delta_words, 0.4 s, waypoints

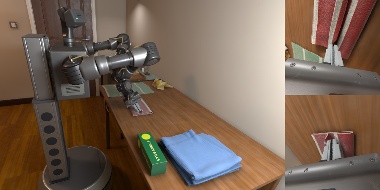R 6 558 1000, 47 87 16, -82 50 -27, 4. L -68 558 1213, 47 87 16, -82 50 -28, 3. Base. Camera 1353, 2 41 91, 100 -6 0

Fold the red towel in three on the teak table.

R left 2 up 1 near 1 tipnear 1 tipleft 1 open 6 L left 1 up 1 near 1 tipleft 1 open 15 B501500500
